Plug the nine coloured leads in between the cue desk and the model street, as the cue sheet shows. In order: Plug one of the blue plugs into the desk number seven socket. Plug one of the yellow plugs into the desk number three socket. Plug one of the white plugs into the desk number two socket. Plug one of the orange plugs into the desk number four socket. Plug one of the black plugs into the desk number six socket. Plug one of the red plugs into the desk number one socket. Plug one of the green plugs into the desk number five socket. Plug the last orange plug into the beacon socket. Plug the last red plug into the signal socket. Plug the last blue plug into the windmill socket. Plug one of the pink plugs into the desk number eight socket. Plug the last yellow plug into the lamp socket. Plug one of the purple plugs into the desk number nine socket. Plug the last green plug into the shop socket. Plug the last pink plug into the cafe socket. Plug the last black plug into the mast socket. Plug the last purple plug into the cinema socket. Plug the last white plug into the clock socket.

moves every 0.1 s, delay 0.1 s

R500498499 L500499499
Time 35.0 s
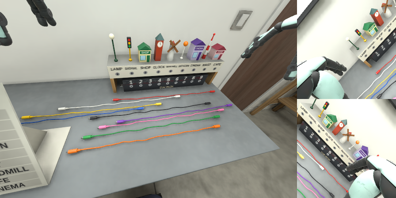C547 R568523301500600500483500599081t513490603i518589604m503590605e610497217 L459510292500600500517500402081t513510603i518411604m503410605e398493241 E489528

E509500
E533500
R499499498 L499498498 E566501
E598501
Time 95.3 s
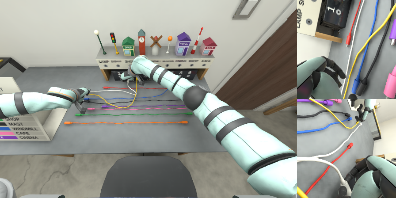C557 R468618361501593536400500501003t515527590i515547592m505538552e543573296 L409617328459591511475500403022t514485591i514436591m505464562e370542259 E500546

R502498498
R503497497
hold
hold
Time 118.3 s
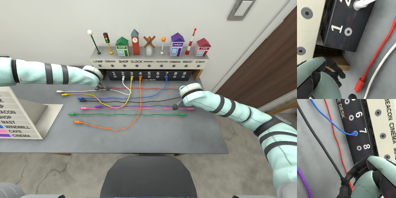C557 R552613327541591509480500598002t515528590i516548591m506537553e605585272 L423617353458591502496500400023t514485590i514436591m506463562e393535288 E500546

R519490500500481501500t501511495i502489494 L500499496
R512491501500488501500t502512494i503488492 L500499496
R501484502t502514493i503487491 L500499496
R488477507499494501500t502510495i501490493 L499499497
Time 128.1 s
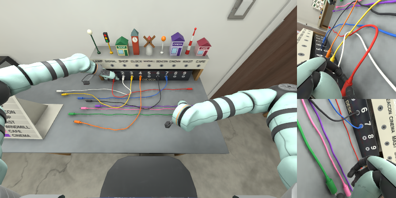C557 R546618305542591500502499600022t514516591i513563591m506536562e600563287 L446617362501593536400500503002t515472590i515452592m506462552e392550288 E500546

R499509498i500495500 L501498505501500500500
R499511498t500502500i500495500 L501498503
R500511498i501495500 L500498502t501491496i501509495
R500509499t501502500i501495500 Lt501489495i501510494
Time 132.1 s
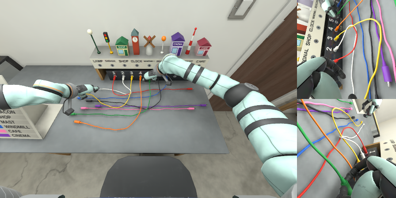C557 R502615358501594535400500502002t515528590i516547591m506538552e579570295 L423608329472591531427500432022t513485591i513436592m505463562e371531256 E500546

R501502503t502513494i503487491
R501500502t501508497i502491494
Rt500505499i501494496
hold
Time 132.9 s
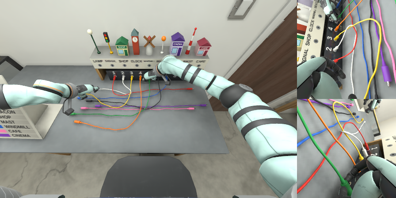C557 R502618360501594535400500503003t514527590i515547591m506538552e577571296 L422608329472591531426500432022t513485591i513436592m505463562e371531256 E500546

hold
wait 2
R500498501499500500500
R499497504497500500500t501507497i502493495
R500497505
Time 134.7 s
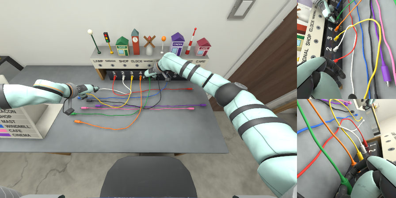C557 R502617365501595533400500502002t516528589i516547591m506538552e572571298 L423608329472591531426500432022t513485591i513436592m505463562e371531257 E500546

R503498506
hold
hold
R502499504
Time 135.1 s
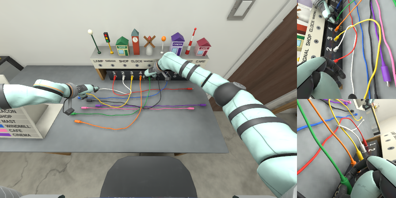C557 R502617366501594533400500502002t516528589i516547591m506538552e571571298 L423608329472591531426500432022t513485591i513436592m505463562e371531257 E500546

R502499503
R502500503
hold
R501499503
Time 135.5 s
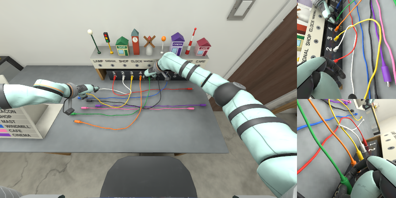C557 R502617366501594533400500502002t516528589i516547591m506538552e571571298 L423608329472591531426500432022t513485591i513436592m505463562e371531257 E500546

R501499503
R502499503
R502498504
R502499505
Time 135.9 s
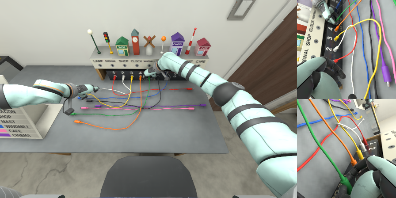C557 R502618367501594533400500502002t516528589i516547591m506538552e570571298 L423608329472591531426500432022t513485591i513436592m505463562e371531257 E500546

hold
R503499504
hold
hold
R503499501t499508497i501492495 L499499495
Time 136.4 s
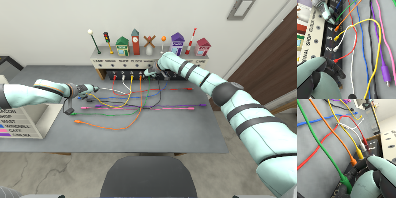C557 R502618368501594533400500502002t517528589i516546590m506538552e570571299 L423608329472591531426500432022t513485591i513436592m505463562e371531257 E500546

R503498499t500500499i500499500 L496500489
R503498499t500499500i500501500 L490501476500498500500
R502498498t500498500i500501500 L484502463500497500500
R502495496t500498500i500501499 L481505456500496500500
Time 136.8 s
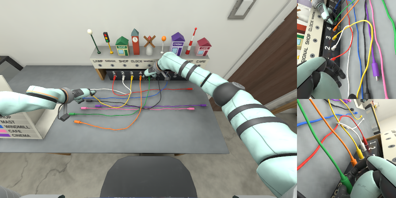C557 R502618366501594533400500503004t517527589i515548591m506538552e571571297 L419609321471591530428500431022t513485591i513436592m505463562e369530251 E500546

R502491495t500497500i500502500 L480507454500496500500
R501484494t498492501i499510500m500499504 L482510457500497500500
R503478491t497491500i498516499m500498506 L484513462499497500500
R511479487500504500500t497492501i498513500m500499507 L489511475
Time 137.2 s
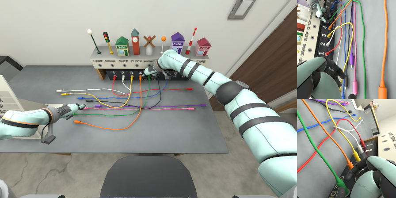C557 R502613365501594533400500503012t516521590i515555591m506537554e573569298 L410613303470591529431501427022t513485591i513436592m505463562e367526234 E500546

R520484484500510500500i499506500m500500505 L495507487
R528489485501518501500m500500504 L499503495
R532491487501525500500 L501500498
R535493489501527500500
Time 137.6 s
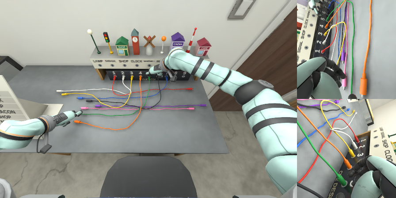C557 R512607359508594533403500524023t514515591i513564591m506536561e586565295 L407616298469591528432500427022t513485591i513436592m505463562e367524230 E500546

R536494490502527500500
R537496491501527499500m500500501
R538498493501528499500
R539501494501528499500
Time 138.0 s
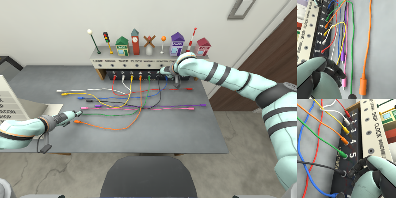C557 R528605355522593529421500561023t514515591i513564591m506536562e598562289 L407616298469591528432500427022t513485591i513436592m505463562e367524231 E500546

R539502494501528498500
R539503495501528498500
R538504496500528498500
R537507496500528498500
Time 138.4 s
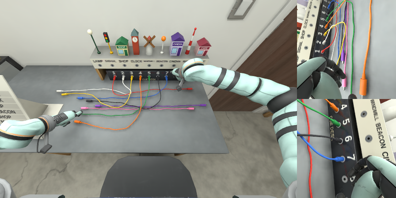C557 R546607352534592519453499588023t514515591i513564591m506536562e605562284 L407616298469591528432500427022t513485591i513436592m505463562e367524231 E500546

R536510496500528498500
R532513496500527498500
R529515496500524497500
R522515497500514498500
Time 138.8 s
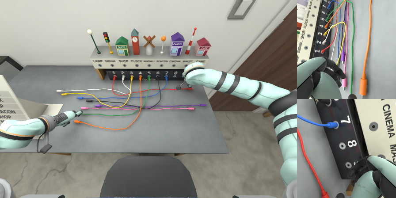C557 R561612350541591504493499600023t514515591i513564591m506536562e606564283 L407616298469591528432500427022t513485591i513436592m505463562e367524231 E500546

R514513498499505499500
R507507498
hold
hold
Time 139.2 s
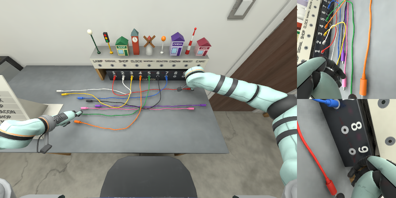C557 R566616349542591499501500600023t514515591i513564591m506536562e607567281 L407616298469591528432500427022t513485591i513436592m505463562e367524231 E500546

R500499499
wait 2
L501504498500498501500t501495500i501505500
L501508498501497501500
L501509499501498500500i501505500
L501510499500498500500i500505500
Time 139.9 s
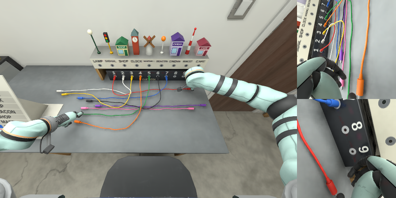C557 R566617349542591499501500600023t514515591i513564591m506536562e607567281 L407618297468591528434500425018t514482591i514440592m505463562e367526233 E500546

L501511498t500498500i500505500
L501511498i501505500
L500509499t500497500i501506500
L500505499t501497500i501506500
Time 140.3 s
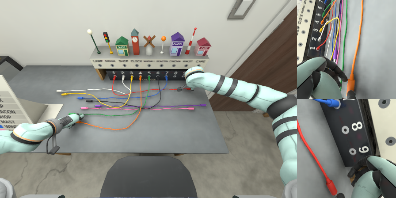C557 R566617349542591499501500600023t514515591i513564591m506536562e607567281 L408624297468591527435500424012t514479591i514445592m505463562e366529237 E500546

L501502499t500496500i500506500
Lt500496500i500505500
Li500505500
Lt500499499i500503499
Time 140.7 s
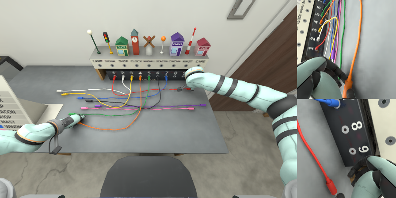C557 R566617349542591499501500600023t514515591i513564591m506536562e606567281 L408625297468591528435500424006t514475591i515450592m505463562e366530239 E500546

Lt501493496i501508496m500500498
Lt502487493i503512492m500500497
Lt502486493i503513492
Lt503485493i503513493m500500497
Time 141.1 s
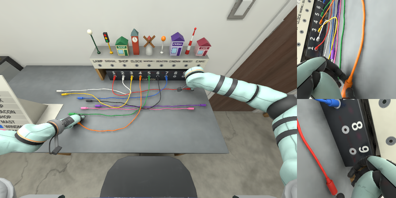C557 R566617349542591499501500600023t514515591i513564591m506536562e607567281 L408625297468591527435500424003t514473590i516453590m505463560e366530238 E500546

hold
Lm500500497
L499498499500501500500t502486493i503514493
L500490499500504500500
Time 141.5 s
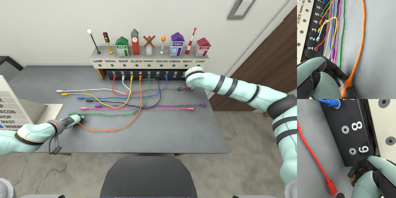C557 R566617349542591499501500600023t514515591i513564591m506536562e607567281 L408625297468591527435500424002t514473590i516453590m505463557e366530239 E500546

L502478500500507500500t502487494i503512493m501500498
L507461502499511500500t502492496i502508495m501500498
L513448506499516499500t501493497i501506496m500500498
L521446511500517499500t501492496i501508495m500499498
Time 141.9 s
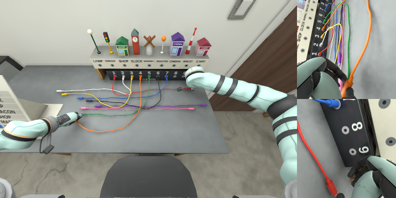C557 R566616349543590499501500600023t514515591i513564591m506536562e607567281 L409616298471591530428499431002t514473590i516454591m506463555e367524231 E500546

L527449514500517499500t502489495i501510494
L535454518499517499500t502487494i502511494
L542459521499516499500t503486493i503512492
L547467522499516498500t502485492i502513491
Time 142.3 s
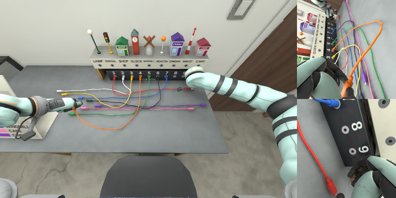C557 R566617349542591499501500600023t514515591i513564591m506536562e607567281 L421594304479592535413499452003t514473590i516454591m506462553e370517229 E500546

L550474523499516498500t502484492i502515491
L551481524500515499500e502534561
L553485525500514499500
L554488526499514499500
